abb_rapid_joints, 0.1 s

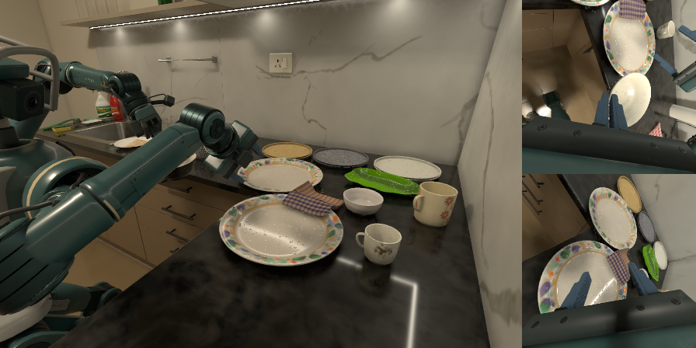R joints 73 131 -48 117 -57 61 -79, 306 -504 186, 76 7 -65, 63 -32 70, 67. L joints 144 -13 -97 81 -35 48 -123, 263 -277 192, 3 -58 -82, -51 -72 48, 4. Torso joints 249. Camera -189 -839 424, 78 48 -40, 51 -86 -2
T_ROB_R: MoveAbsJ [73.1,130.5,-47.9,116.9,-56.8,61.1,-78.9], vmax, fine, tool0;
T_ROB_R: g_MoveTo 66.8;
T_ROB_L: MoveAbsJ [143.5,-12.6,-96.5,81.2,-35.4,47.9,-122.6], vmax, fine, tool0;
T_ROB_L: g_MoveTo 3.9;
Set_torso [248.7];

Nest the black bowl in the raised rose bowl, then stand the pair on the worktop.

T_ROB_R: MoveAbsJ [70.0,129.7,-49.3,115.3,-59.0,55.6,-70.9], vmax, fine, tool0;
T_ROB_R: g_MoveTo 71.8;
T_ROB_L: g_MoveTo 0.3;
